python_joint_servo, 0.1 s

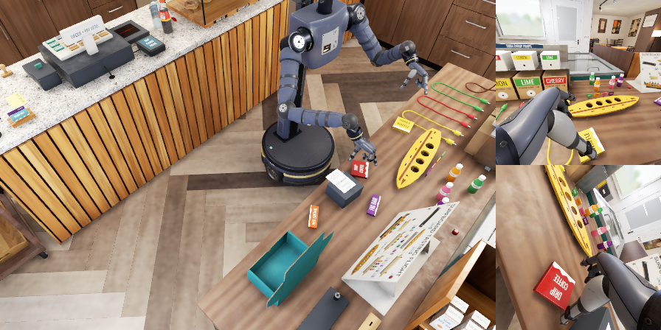R joints 43 40 -33 86 45 -64 -18, 660 -303 67, 20 -26 -94, 82 58 2, 72, tips 15 -12 123, 15 106 124, 6 44 75, -10 41 66, -21 39 60. L joints 27 25 -12 121 32 -76 55, 575 142 202, 29 -60 -74, -95 -24 -18, 72, tips 15 12 123, 15 -106 124, 6 -44 75, -10 -40 66, -21 -39 60. Torso joints 684. Base. Camera 1136 -1355 1349, -49 38 -78, 63 78 -2
right.servo_j([0.744, 0.693, -0.581, 1.500, 0.777, -1.123, -0.314])
right.gripper.move(0.072)
right.move_thumb(0.015, -0.012, 0.123)
right.move_index(0.015, 0.106, 0.124)
right.move_middle(0.006, 0.044, 0.075)
right.move_ring(-0.010, 0.041, 0.066)
right.move_little(-0.021, 0.039, 0.060)
left.servo_j([0.468, 0.430, -0.216, 2.110, 0.558, -1.327, 0.963])
left.gripper.move(0.072)
left.move_thumb(0.015, 0.012, 0.123)
left.move_index(0.015, -0.106, 0.124)
left.move_middle(0.006, -0.044, 0.075)
left.move_ring(-0.010, -0.040, 0.066)
left.move_little(-0.021, -0.039, 0.060)
torso.move(0.684)
base.move(0.000, 0.000, 0.000)

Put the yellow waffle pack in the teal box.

right.servo_j([0.742, 0.691, -0.582, 1.496, 0.775, -1.117, -0.315])
right.move_index(0.016, 0.106, 0.124)
right.move_middle(0.006, 0.043, 0.075)
right.move_little(-0.021, 0.039, 0.059)
left.servo_j([0.589, 0.409, -0.373, 2.042, 0.427, -1.495, 0.966])
left.gripper.move(0.071)
left.move_index(0.016, -0.106, 0.124)
left.move_middle(0.006, -0.043, 0.075)
left.move_ring(-0.010, -0.040, 0.067)
